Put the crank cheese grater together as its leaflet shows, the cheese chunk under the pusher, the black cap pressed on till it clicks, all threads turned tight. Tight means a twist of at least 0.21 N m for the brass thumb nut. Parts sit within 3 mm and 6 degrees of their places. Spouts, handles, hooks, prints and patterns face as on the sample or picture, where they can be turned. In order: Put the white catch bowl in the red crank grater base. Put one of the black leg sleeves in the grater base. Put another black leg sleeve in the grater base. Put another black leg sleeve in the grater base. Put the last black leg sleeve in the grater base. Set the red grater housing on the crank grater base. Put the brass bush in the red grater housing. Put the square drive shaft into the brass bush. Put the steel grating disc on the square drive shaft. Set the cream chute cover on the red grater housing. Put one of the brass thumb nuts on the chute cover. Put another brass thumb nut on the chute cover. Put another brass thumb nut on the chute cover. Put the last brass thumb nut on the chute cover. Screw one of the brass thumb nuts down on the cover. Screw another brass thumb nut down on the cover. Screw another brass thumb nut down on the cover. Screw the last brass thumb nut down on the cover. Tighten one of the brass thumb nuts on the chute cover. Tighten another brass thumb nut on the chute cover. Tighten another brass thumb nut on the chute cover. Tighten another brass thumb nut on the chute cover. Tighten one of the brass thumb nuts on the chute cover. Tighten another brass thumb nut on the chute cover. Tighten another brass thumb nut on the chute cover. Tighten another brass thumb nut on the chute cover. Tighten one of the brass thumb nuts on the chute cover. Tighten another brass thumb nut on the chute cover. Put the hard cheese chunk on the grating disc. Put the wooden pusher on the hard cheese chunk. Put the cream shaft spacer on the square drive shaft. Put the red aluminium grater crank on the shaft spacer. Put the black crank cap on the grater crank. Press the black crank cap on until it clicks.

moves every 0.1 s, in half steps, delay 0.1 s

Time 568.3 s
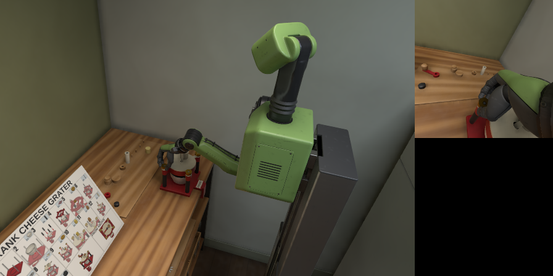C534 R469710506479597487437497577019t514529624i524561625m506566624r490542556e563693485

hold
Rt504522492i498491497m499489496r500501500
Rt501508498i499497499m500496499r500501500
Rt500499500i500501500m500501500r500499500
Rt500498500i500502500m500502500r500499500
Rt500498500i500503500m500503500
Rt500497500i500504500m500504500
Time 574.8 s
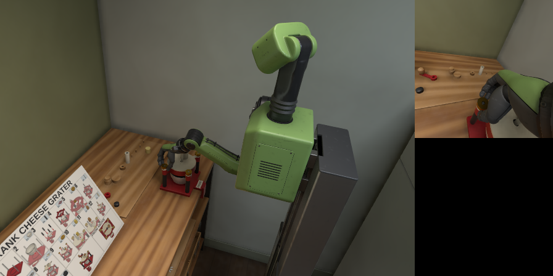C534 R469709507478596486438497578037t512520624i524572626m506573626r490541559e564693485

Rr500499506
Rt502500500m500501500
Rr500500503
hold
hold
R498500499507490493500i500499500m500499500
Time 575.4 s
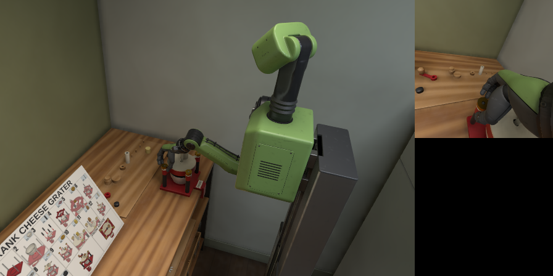C534 R469709507478596486438497578041t515519624i524575626m506575626r490540566e564693485

R497500498513478487500t500505499i500497499m500497499r500500499
R496500495515474483500t500502500i500498500m500498500r500499500
R498500496515474483500t500506499i500497499m500497499r500500499
R497500498516474486500t500499500i500501500m500500501r500500501
R499500497516472489500i500501500m500501500
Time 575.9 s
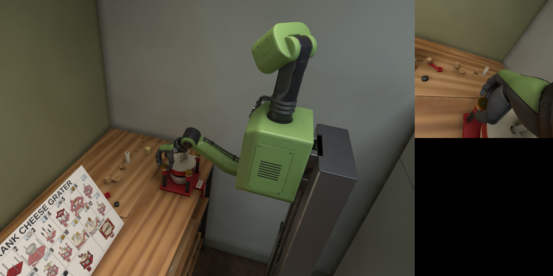C534 R469710507490599493425497566035t515522624i524572625m506572625r490540566e559693484

R499500497516472489500t500498501m500501500
R498500496516472489500
R498500496515472491500
R500500496517472492500
R500500496518472494500
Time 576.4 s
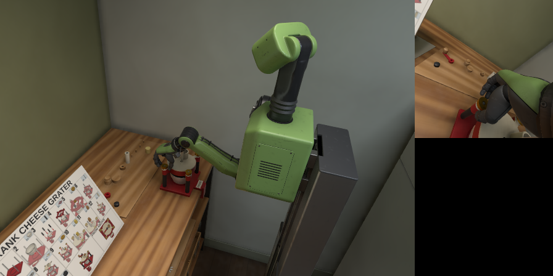C534 R469710507501600509409497542037t515521624i524573625m506573625r490540566e557693482

R500502496518472494500
R500502496518474494500
R500500496517476496500
R499500497511484497500
hold
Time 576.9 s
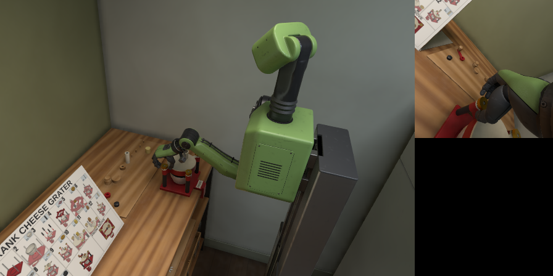C534 R469710506501597525402496519037t515521624i524573625m506573625r490540566e558694480

hold
hold
Rt500505500i500496500m500495500
hold
Rt500505500i500496500m500495500
Rt500504500i500496500m500495500
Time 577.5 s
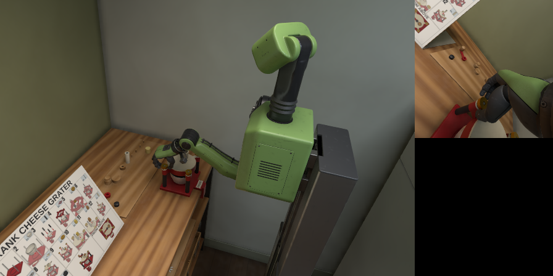C534 R469710506501597526402497518029t515525624i524569625m506569625r490540566e558694480

Rt500504500i500496500m500495500
Rt500499500i500496500m500495500
Ri500496500m500501500
Ri500496500
Ri500495500
Rt500507499i500498500m500495499r500500499
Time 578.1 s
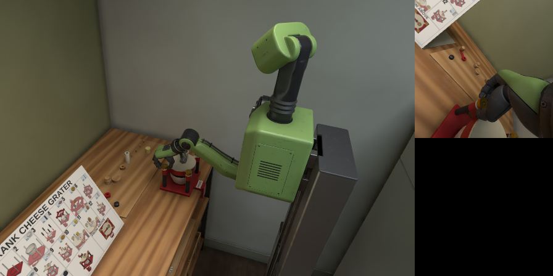C534 R469710506501597526402497518025t515525625i524564626m507567626r490540566e558694480

Rt501515496i499495498m499491497r500500497
Rt501516496i499494497
Rt501517495i498492497m500491497r500500497
Rt501519494i498491497m500490496r500500497
Rt502521494i498490497m500489496r500500497
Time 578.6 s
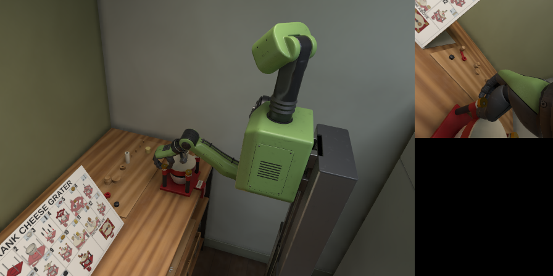C534 R469710506501597526402497518021t515528624i524563625m506565625r490540563e558694480

Rr500500497
R500498500497506501500t501520494r500500497
R499498502489516503500
R500498504483526504500r500501498
R500498504482528506500
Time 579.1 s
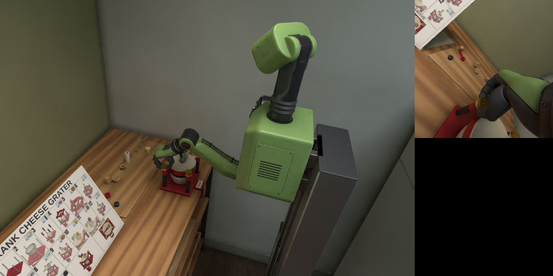C534 R469710506502598520403497525020t514529624i523562625m507565625r490540558e557694481

R500498504481528507500t503523492i499490496m499487494r500501498
R501498506483528508500t505526490i498489496m499485494r500501499
R501498506483530508500t507529489i498488496m499484493r500501499
R504498505483530508500i498489496r500501499
R503498507484530511500t509529489m498483493r500501499
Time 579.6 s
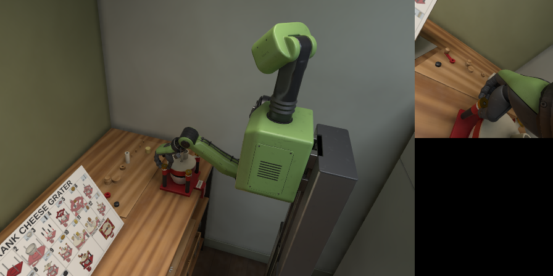C534 R469710506498600504413497550019t510529624i524560624m508566625r490542556e557693483

R503498507484528511500t511529489
R504498505484528511500
R506498506484528514500
R506500506483528516500t512529488
R506500506485528517500
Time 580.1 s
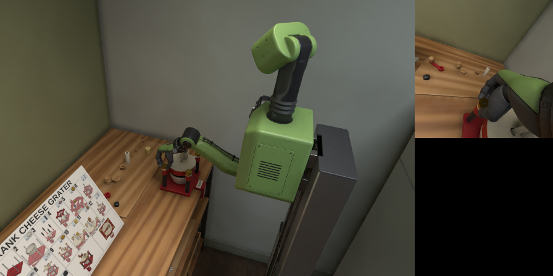C534 R469710506486599491429496570019t511529624i524560624m507566625r490543556e561693484

R506500506487522513500
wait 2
Rt513529489m499481492
hold
Rt507515496i498495498m499490496
Rt499500500i499500500m499500500
Rt500499500i500501500m500501500
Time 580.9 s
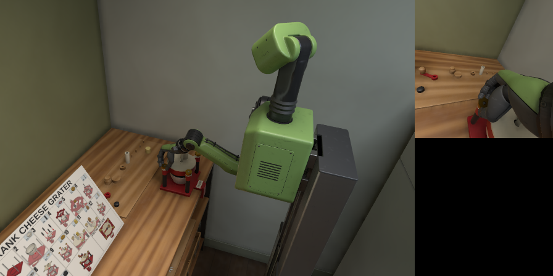C534 R469710506478597486437497578020t511528624i525561625m506567625r490543556e563693485

Rt500498500i500502500m500502500
Rt501497500i500503500m500504500
Rt502493500i500509500m500507500r500499502
Rt503492500i500512500r500498506
Rt503495500i499510500r500498508
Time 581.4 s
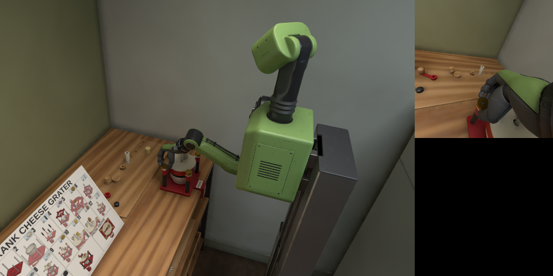C534 R469710507478597486438497578034t512522624i525568625m506573626r490542557e563693485

Ri499504500r500498506
Rt502500500r500499504
Rr500500503
hold
hold
R501484498
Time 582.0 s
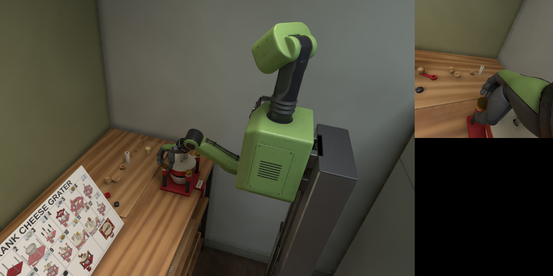C534 R469710507478597486438497578041t515519624i524575625m506575626r490540566e563693485

R501470498
R508464495503498495500
R517468492508492491500
R526480488511484486500
R533492485515478483500
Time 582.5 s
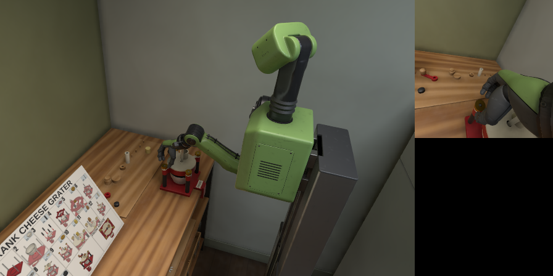C534 R472702506482598489435497576041t515519624i524575625m506575626r490540566e561693486

R536498484515474483500
R536498484513474482500
R536498484513476482500
R536498484513474482500
R537498485513474482500
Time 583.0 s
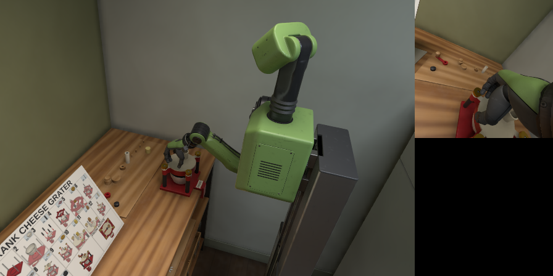C534 R482701503499600500419499558041t515519624i524575625m506575626r490540566e565693484

R537496485513474482500
R536496487513474482500
R536496487512474484500
R533502488513474487500
R530508490512474491500
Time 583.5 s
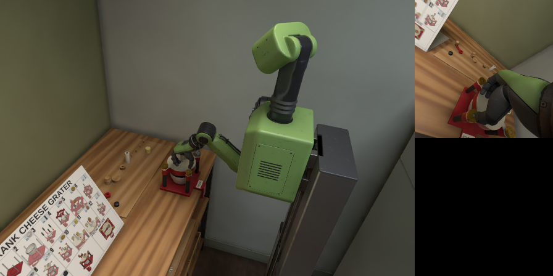C534 R493701500513598514407507537041t515519624i524575625m506575626r490540566e570693482

R520514494512478500500
R509516496509486508500
R504514498505492510500
R502508497504494509500
R501504498
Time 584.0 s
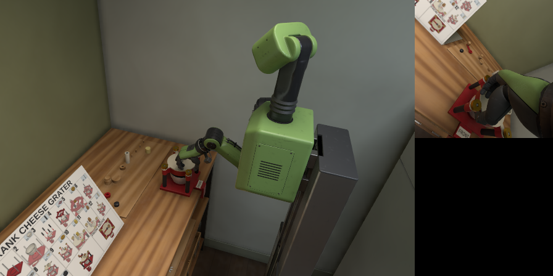C534 R496704499507597524403502523041t515519624i524575625m506575626r490540566e581691481

hold
hold
hold
hold
R500504500502498501500t500502500i499499500m500498499
R500510500502496504500t501510499i499496500m500494499r500500498
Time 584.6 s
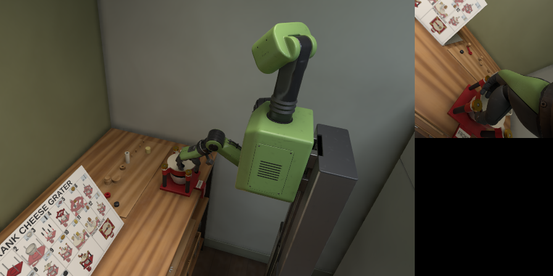C534 R496705499505597525402500522041t515519624i524575625m506575625r490540566e582691481

R500518500502494504500t500503500i500499500m500498499r500500499
R501522498502496504500t501510499i500494500m500494499r500500498
R500522500501496503500t499496501i500500501m500502501r500500501
R500518500i500501500
Rt499494501
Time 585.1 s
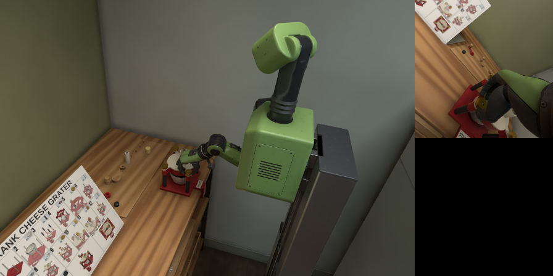C534 R496710499501597526402497518034t515523624i524572626m506572625r490540565e587690480

Rm500501500
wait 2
Rt500506500i500496500m500495500
hold
Rt500506500i500496500m500495500
Rt500505500i500496500m500495500
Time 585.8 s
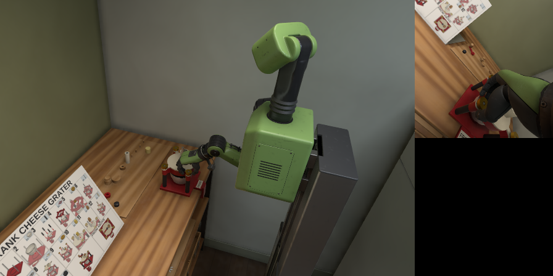C534 R496710499502597526402497518028t515526625i524569625m506569625r490540566e587690480

Rt500500499i500496500m500495500
Rt500499500i500496500m500495500
Ri500496500m500500499
Ri500496500
Ri500495500
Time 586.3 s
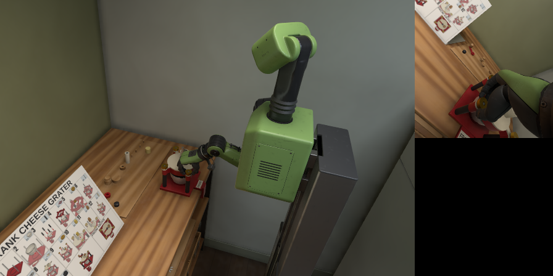C534 R496710499501597526402497518025t515525625i524564625m506566625r490540566e587690480

Rt501507498i500498499m500497499
Rt501514496i499495498m500493498r500500498
Rt501516496i499494498m500492498r500500497
Rt501517495i498492497m500491497
Rt501519494i498490497m499490496r500500497
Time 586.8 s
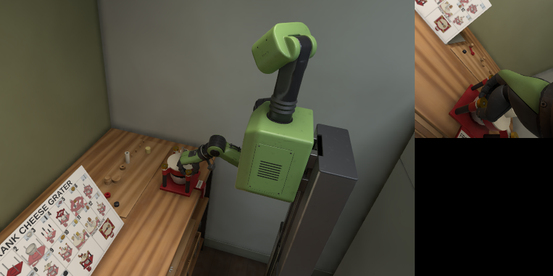C534 R496710499502597526402497518021t515528624i524563625m506565625r490540564e587690480

Rt502521494m499489496r500500497
hold
R500500500496506500500r500500497
R499500502489518503500
R498498503483526504500
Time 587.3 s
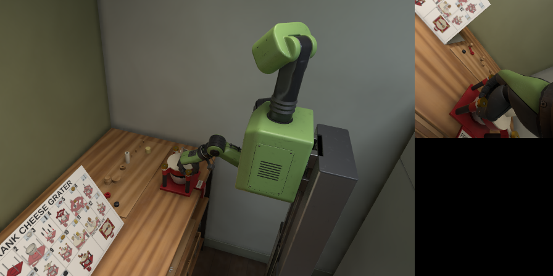C534 R496710499502598522403497524020t515528624i524562625m506565625r490540559e587690480

R500498504482528506500r500501498
R500500504484528507500
R500500504483528508500
R500498504483528508500t501520494r500501499
R501500503483528508500
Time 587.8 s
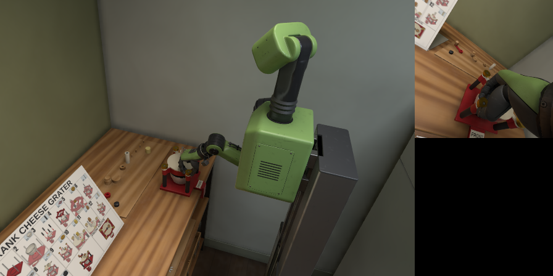C534 R496710499500600508411497546020t515528624i524562625m506564625r490541557e586690483

R501500503484528511500
R502500504484528511500
R502500504485526512500
R503500502484526514500t503524491i498490496m500488495r500501499
R503500502483524516500t504527490i498489496m500487495
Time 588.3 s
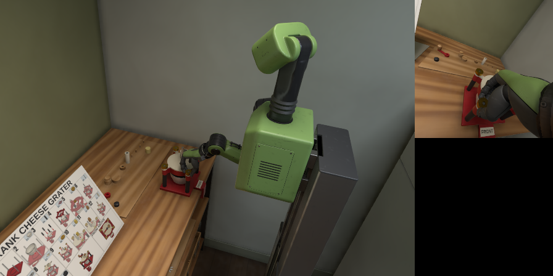C534 R496710499490599494426497567020t514528624i524561625m506564625r490542556e589688485

R505500503484524518500t505530488i498488495m500485493
R503500502486518515500m499485494
R502500501t505529489m499485494
hold
hold
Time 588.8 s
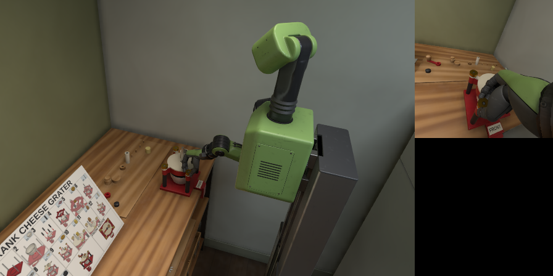C534 R496710499478596486437497578019t513528624i524561625m506564624r490543555e594685488

Rt503516495i499494498m500492497
Rt499500500i500501500m500500501
Rt500499500i500501500m500501500
Rt500498500i500503500m500503500
Rt500497500i500503500m500504500
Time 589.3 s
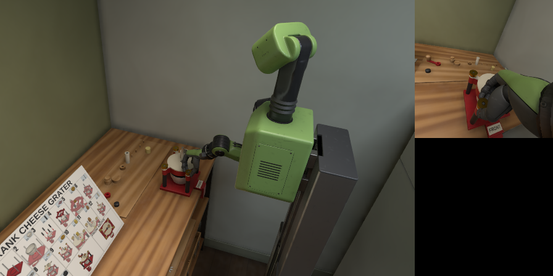C534 R496709500478597486437497578024t513526624i524563625m506566624r490543555e594685488

Rt500493499i500509500m500508500r500499503
Rt501493500i500510500m500511501r500499505
Rm500511501r500499505
Rm500509501r500499505
Rt501500500r500499505
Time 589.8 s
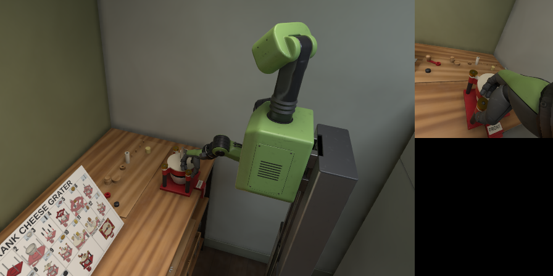C534 R496709499478596486437497578043t514518624i524574625m506578625r490542561e594685488

Rm500504501r500499504
Rr500499503
Rm500501500
Rm500500501
hold
Rm500499501
R498502499501500498500t500502500i500498500m500497500
R498502499505492491500m500495500
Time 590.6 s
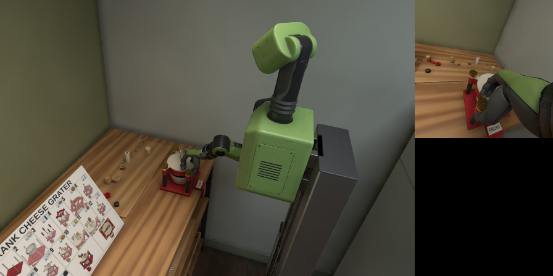C534 R496709500478597486437496577043t515519624i524574625m506579626r490540566e594685489

R498502496511482486500m500495499
R497502493515476483500t500499500i500501500m500498499
R496500495517474484500t501505499i500498500m500498499
R498500496516474486500t501512498i499495499m500496499r500500497
R498500496516474486500t501518496i499491499m500493499
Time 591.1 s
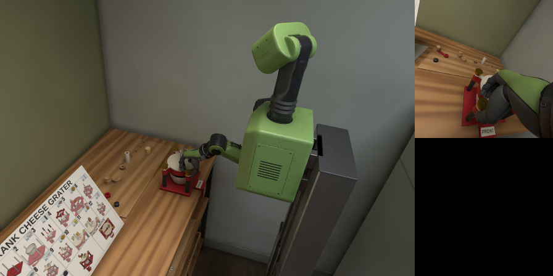C534 R496710499493600497422496563032t516525623i524571625m506574624r490540565e588688485

R498500496516474489500t500499501i500501501m500500501r500500501
R497498498515472491500t499492501i501505501m500501501
R497500498517472492500t498490502
R499502497517472492500
R500502496516472493500t500499500
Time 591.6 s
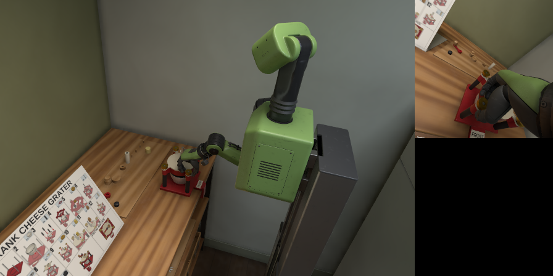C534 R496710499501599511409497540038t515519625i524573625m506573625r490540566e586690482

R500500496518472494500
R500500496518472494500
R500500496517474496500
R499500497509484496500
hold
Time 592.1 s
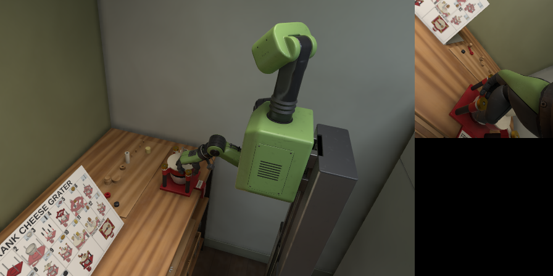C534 R496710499502597526402497518037t515521624i524573625m506573625r490540566e587690480

R500500500500500500500
hold
hold
Rt500504500i500496500m500497500
R501502498t500505500m500496500
Ri500495500m500496500
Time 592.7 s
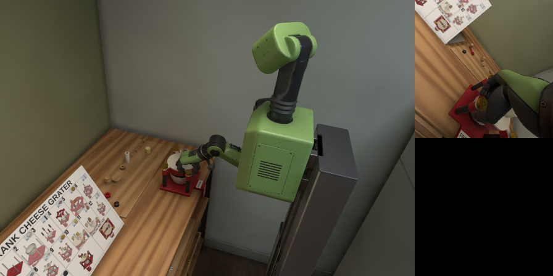C534 R496710499502597526402497518034t515522624i524571625m506571625r490540566e587690480

Rt500504500i500495500m500496500
Rt500504500i500496500m500496500
Rt500504500i500495500m500496500
Rt500499500i500495500m500501500
Rt500501500i499500500m500499500
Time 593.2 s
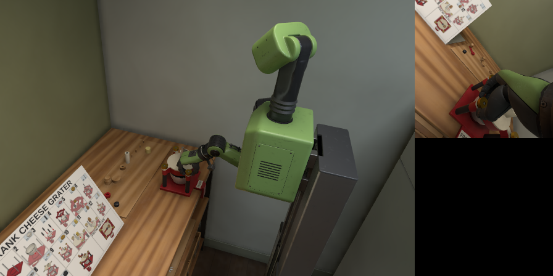C534 R496710499502597526402497518024t515527625i524564625m506567625r490540566e587690480

R500500500t501512497i499496499m500494498r500500499
Rt502522493i498492497m500489496r500500497
Rt502520494m500491497
Rt502521493i498490497m499490496r500500497
Rt502524492i498489496m499488495r500500497
Rt503527490i498488496m499487495r500500497
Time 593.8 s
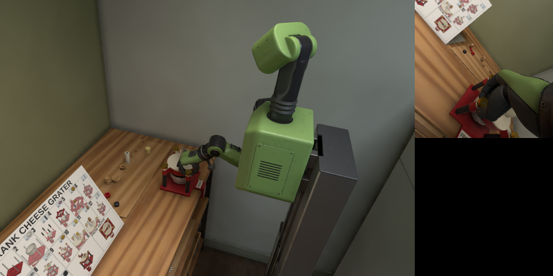C534 R496710499502597526402497518021t515529624i523563625m506566625r490540562e587690480

R499498502499502502500t503529488i498486495m499485494r500500497
R499498502492512502500i498487495r500501497
R498498503486522503500
R497498505483528504500r500501498
R499498506482528506500
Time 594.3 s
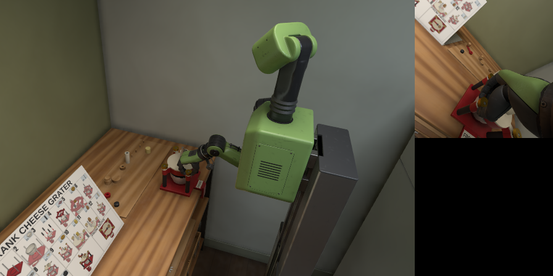C534 R496710499502598519404497528020t514529624i523562625m505566625r490541558e586690481

R500498504483528508500r500501498
R500498504483528508500
R501496506483530508500
R501496506484530511500
R501498506484528511500t507529489r499501500
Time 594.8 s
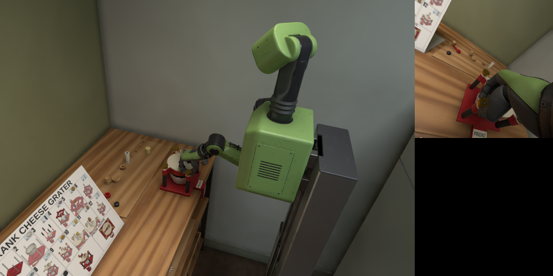C534 R496710499499600504414497550020t512529624i524562625m505566625r490542556e587689483

R501496506484526511500
R501498506484526514500
R501498506483526516500
R504498505482526517500t510530489
R504500505483524516500
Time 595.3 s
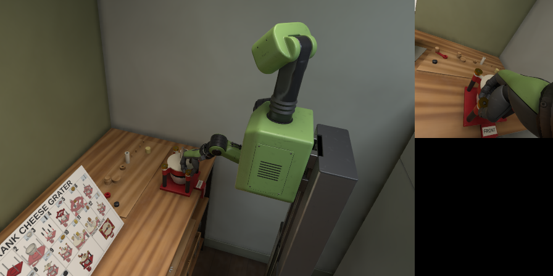C534 R496710499485598490430496572020t510529624i524562625m505566624r489543556e592686487

R502500504489514510500
R502500504495506504500t512531488m500486495
hold
R502500501t513531488m500487495
Rt510524492i498490497m500490497
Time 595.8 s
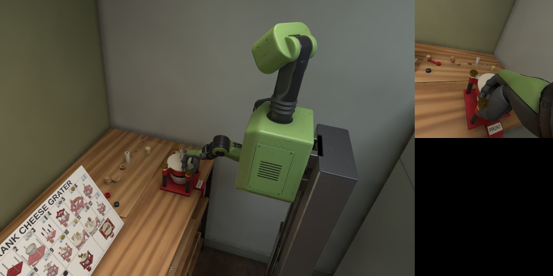C534 R496710499478597486437497577020t510528624i524563625m506565624r489543556e594685488

Rt503508498i499496499m500496499
Rt499499500i500501500m499501500
Rt499498500i500502500m499502500
Rt500497500i500503500m500503500
Rt500496500i500504500m500504500
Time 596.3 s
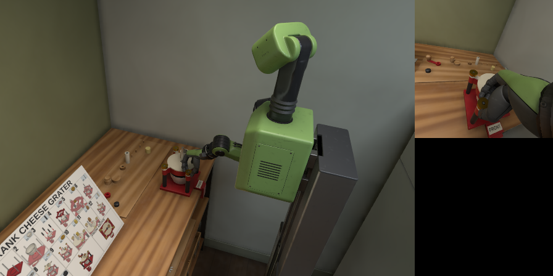C534 R496709499478596486437497578024t509526624i524565625m506566624r489543556e594685488

Rt503492500i500508500m500511501r500498504
Rt504494500i500507500m500512501r500499505
Rt504496500i500505500m501511501r501499505
Rm501508500r501499505
Rt502500500i500501500m500505500r500499505
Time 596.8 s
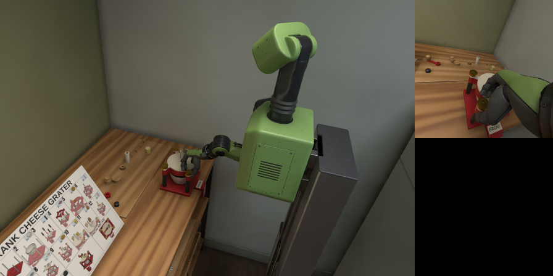C534 R496709499478596486437497578042t513519624i524573625m506578625r489542561e594685488

Rm500502500r500499504
Rm500500501
Rm500499501
Rm500498501
R498502499501498498500t500502500i500498500m500497500
R498502499507490493500m500495500
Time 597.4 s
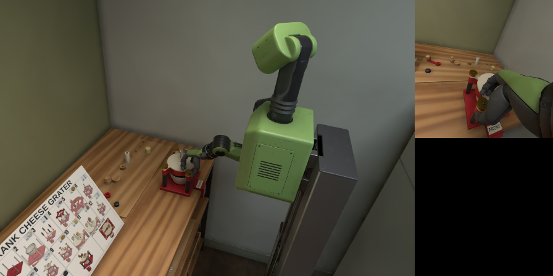C534 R496709500478597486437497578044t515519624i524574625m507581625r490540566e594685488

R498502496511482486500m500495500
R496500495515478483500m500495500
R496500495517476484500m500495500
R498500496516474486500t500504500i499498500m500498500
R498500496516474486500t501511498i499495499m500497498r500500497
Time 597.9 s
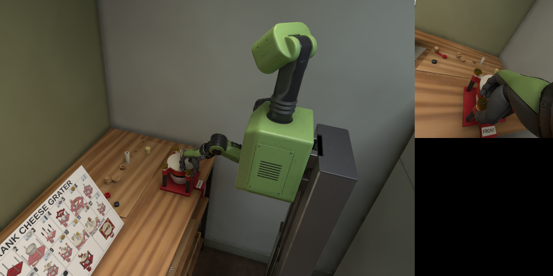C534 R496710499492600495424497565038t515520624i524572625m507574625r490540566e589688485

R498500496516474489500t500501500i500499500m500498500r500499500
R498500496515472491500t500496501i500503501m500500501r500500501
R498500496517472492500t499494501
R500500496517472492500i500502500
R500502496517472492500t500499500
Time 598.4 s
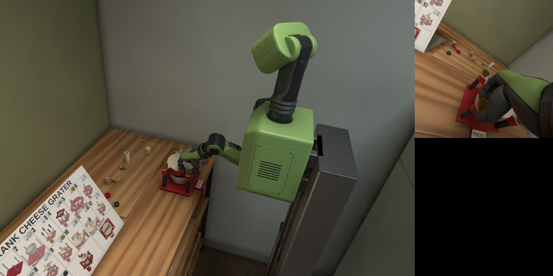C534 R496710499501600510410496543037t515521624i523573626m507573626r490540566e586690482

R500502496516472493500
R500500496518472494500
R500500496517474496500
R499500497510484499500
hold
